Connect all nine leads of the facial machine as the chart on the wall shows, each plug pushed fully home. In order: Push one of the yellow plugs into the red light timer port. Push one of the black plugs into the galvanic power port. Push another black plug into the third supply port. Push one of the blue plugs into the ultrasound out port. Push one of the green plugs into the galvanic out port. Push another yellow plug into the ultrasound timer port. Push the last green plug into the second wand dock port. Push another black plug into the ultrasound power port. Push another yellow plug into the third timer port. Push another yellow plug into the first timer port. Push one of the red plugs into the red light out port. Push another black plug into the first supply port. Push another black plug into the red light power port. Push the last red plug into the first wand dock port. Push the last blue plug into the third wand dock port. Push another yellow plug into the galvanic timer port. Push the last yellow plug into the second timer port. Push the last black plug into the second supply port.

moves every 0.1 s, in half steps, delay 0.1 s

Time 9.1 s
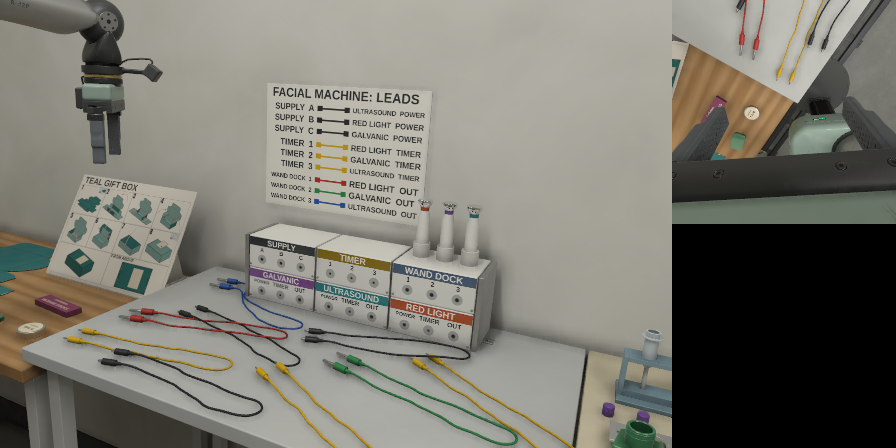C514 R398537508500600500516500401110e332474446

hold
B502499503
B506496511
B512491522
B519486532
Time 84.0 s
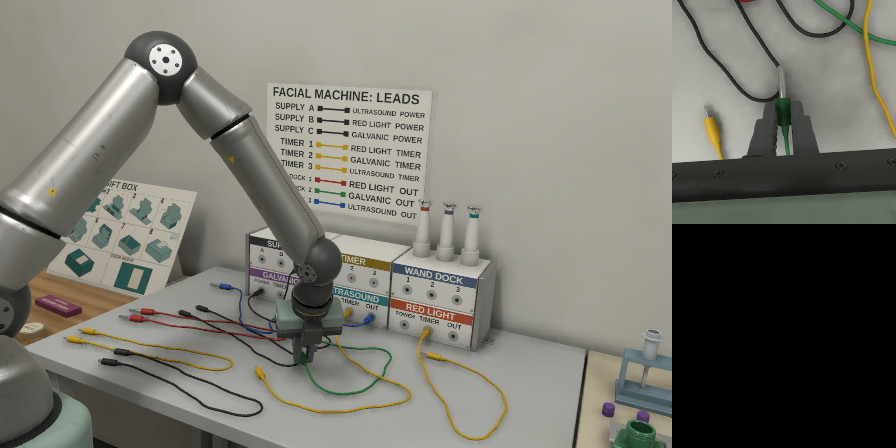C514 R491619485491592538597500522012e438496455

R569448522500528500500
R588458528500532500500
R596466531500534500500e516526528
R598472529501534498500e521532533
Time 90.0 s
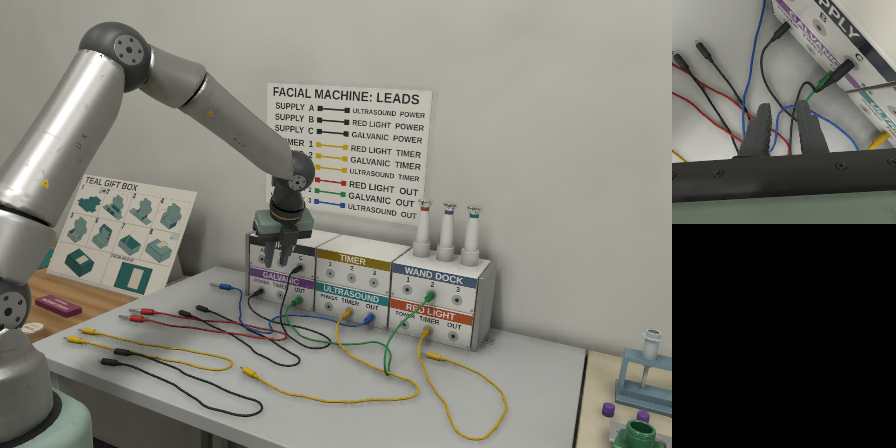C514 R466593536479590538588500548024e418493466

R401506526502468501500
R401512524501466503500
R405520526501466503500e476504516
R415542522501468503500
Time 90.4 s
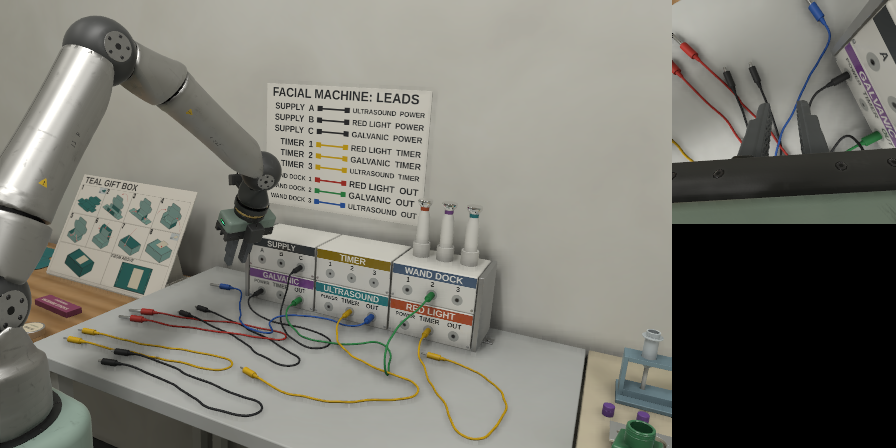C514 R444596542470590532572500569024e412492467

R428560518502468501500
R450566512500472500500
R467562508499476502500
R483552504501486503500
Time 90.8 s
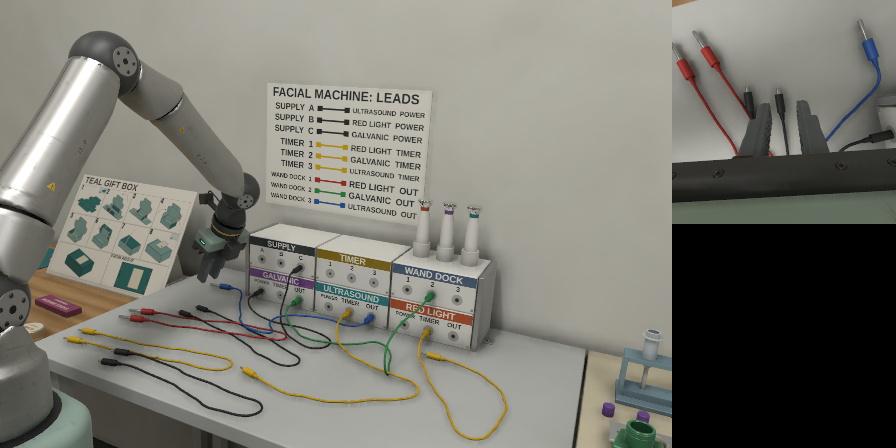C514 R433608545464590526557500582024e412496473

R493538501502494501500
R496518498
R500506500
hold
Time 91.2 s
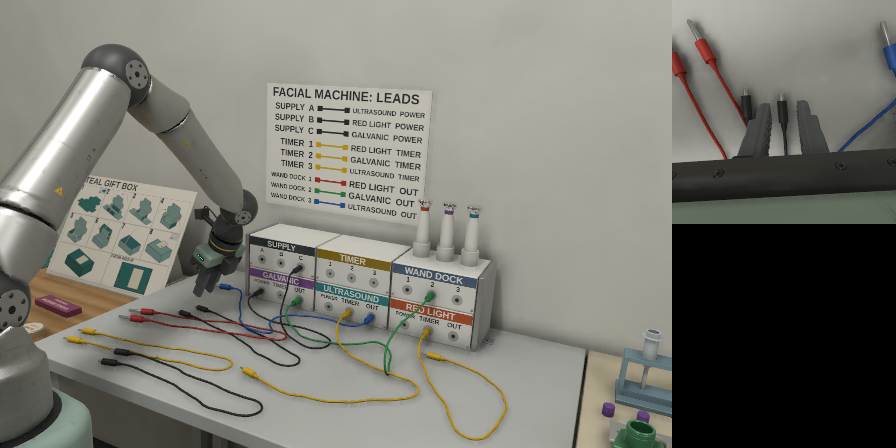C514 R431615545462589524553500585024e415501477

hold
R499516497
R498532495
R499538497
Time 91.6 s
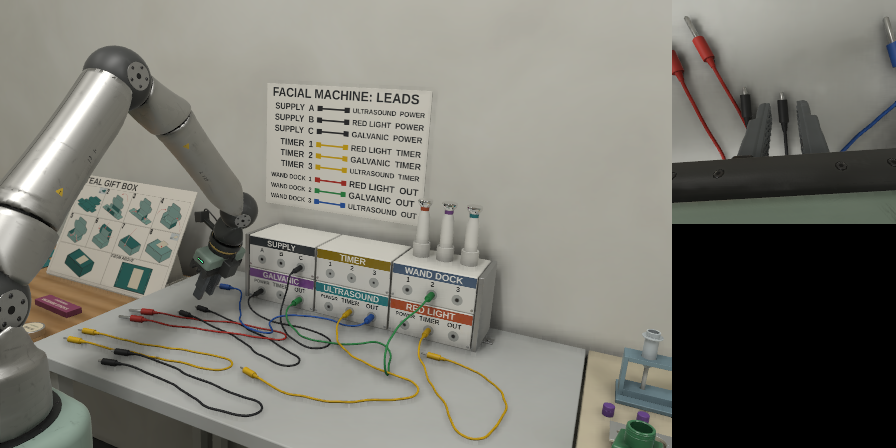C514 R431618544462589524553500584024e416502478

R499534497e503520519
R500526500e500516515
R500514500
R501506498
